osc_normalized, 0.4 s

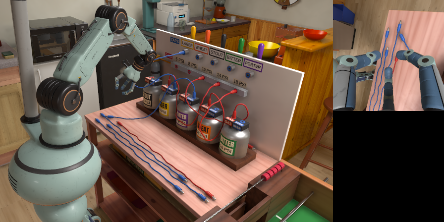R 414 304 207, -45 36 -82, 81 -23 -54, 36, tips 0 -26 146, 22 13 146, -23 13 146. Base. Camera -305 -945 844, 57 67 -47, 78 -63 3

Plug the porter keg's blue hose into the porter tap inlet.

[-0.061, 0.256, -0.506, 0.008, 0.295, -0.317, 0.49, 0.000, 0.000, 0.000, 0.000, 0.000, 0.000, 0.000, 0.000, 0.000, 0.000, 0.000, 0.000]
